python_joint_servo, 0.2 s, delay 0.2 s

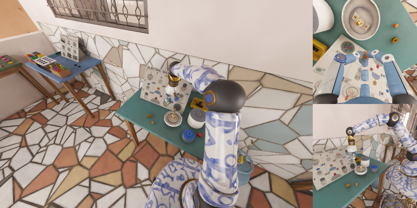R joints -17 34 17 80 -10 68 -54, 525 248 989, 0 1 -100, 3 100 1, 7, tips 0 -12 146, 10 6 146, -10 6 146. Torso joints 506. Base. Camera 14 177 1528, 63 22 -75, 33 -94 0
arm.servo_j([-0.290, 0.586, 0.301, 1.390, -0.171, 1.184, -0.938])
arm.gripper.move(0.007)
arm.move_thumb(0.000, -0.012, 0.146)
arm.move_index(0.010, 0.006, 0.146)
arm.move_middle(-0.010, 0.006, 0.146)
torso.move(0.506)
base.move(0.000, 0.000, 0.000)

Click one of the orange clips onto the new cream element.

arm.servo_j([-0.213, 0.373, 0.281, 1.554, -0.104, 1.235, -0.879])
arm.gripper.move(0.000)
arm.move_thumb(0.000, 0.002, 0.138)
arm.move_index(-0.008, -0.005, 0.133)
arm.move_middle(0.009, -0.005, 0.133)
